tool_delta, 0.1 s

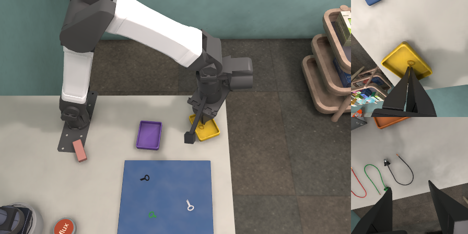R -8 661 -161, 1 100 -2, 12 2 99, 75. L 56 762 443, 11 98 16, -85 1 52, 3. Camera 779, -2 86 51, 100 3 0

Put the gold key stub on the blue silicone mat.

L500501499499500500497
